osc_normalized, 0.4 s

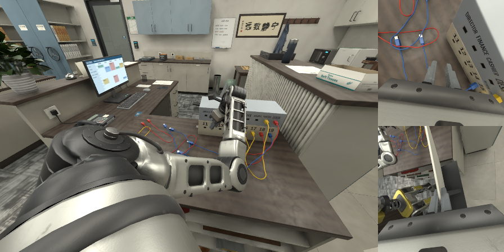R 452 -323 329, 4 58 -82, 77 -54 -35, 4. L 495 429 135, -2 40 -91, 100 5 0, 22. Base. Head 55 35. Camera 91 72 502, 47 67 -57, 82 -57 0

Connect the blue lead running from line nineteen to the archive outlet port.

[0.000, 0.000, 0.000, 0.000, 0.000, 0.000, 1.00, -0.295, 0.151, -0.244, 0.028, 0.008, 0.441, 0.60, 0.000, 0.000, 0.000, 0.000, 0.000]
